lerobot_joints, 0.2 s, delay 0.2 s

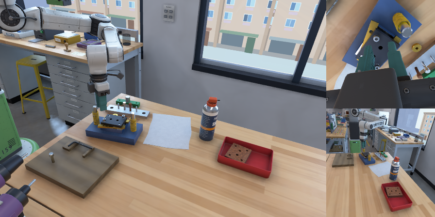R joints -59 81 100 110 -78 -84 73, 726 19 151, -1 0 -100, -82 57 1, 26. Torso joints 595. Base. Camera 1281 -687 667, -31 80 -51, 92 38 4
{"j1.pos": -59.1, "j2.pos": 80.9, "j3.pos": 99.8, "j4.pos": 109.8, "j5.pos": -78.5, "j6.pos": -84.2, "j7.pos": 73.0, "grip.pos": 28, "t1.pos": 594.6, "forward.pos": 0.0, "left.pos": 0.0, "turn_left.pos": 0.0}

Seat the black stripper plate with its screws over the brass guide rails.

{"j1.pos": -57.5, "j2.pos": 80.4, "j3.pos": 103.1, "j4.pos": 107.1, "j5.pos": -76.9, "j6.pos": -80.4, "j7.pos": 105.9, "grip.pos": 28, "t1.pos": 594.7, "forward.pos": 0.0, "left.pos": 0.0, "turn_left.pos": 0.0}
